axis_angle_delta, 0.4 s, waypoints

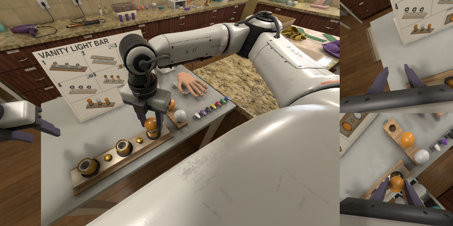R 373 -113 954, 1 0 -100, -78 -63 -1, 52. L 500 200 989, 34 6 -94, -18 -98 -13, 57. Base. Head -32 52. Camera 134 -40 1330, 53 -33 -78, -53 -85 0

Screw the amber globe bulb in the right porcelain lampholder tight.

right position: 0.0 0.0 0.0; rotation: -0.01 -0.01 -1.00 12.8; gripper: 4.6
left position: 0.0 0.0 0.0
base: 0.0 0.0 0.0
